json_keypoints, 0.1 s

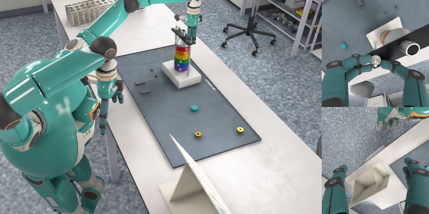R 319 -191 367, 0 0 -100, 1 100 0, 126, tips 0 -75 146, 12 74 147, -12 74 147. L 484 496 261, -1 0 -100, -14 99 0, 15, tips 0 18 130, 12 -15 131, -12 -13 131. Base. Camera 630 -973 1108, -14 74 -65, 98 20 1
{"right": {"points": [318.7, -191.3, 486.8, 318.7, -264.4, 366.9, 319.6, -118.3, 366.8], "thumb": [0.0, -74.9, 145.6], "index": [11.5, 73.6, 146.7], "middle": [-11.5, 73.6, 146.7]}, "left": {"points": [485.4, 495.5, 381.3, 481.2, 513.0, 261.3, 486.2, 478.1, 261.3], "thumb": [0.0, 18.2, 129.8], "index": [11.5, -15.1, 130.9], "middle": [-11.5, -13.2, 131.2]}, "base": [0.0, 0.0, 0.000]}

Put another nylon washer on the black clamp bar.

{"right": {"points": [318.7, -191.4, 486.8, 318.7, -264.5, 366.8, 319.6, -118.4, 366.8]}, "left": {"points": [485.3, 495.5, 396.3, 480.3, 519.7, 276.4, 487.1, 471.3, 276.3], "thumb": [0.0, 27.2, 129.8], "index": [11.5, -24.0, 130.9], "middle": [-11.5, -24.3, 131.2]}, "base": [0.0, -0.1, 0.000]}
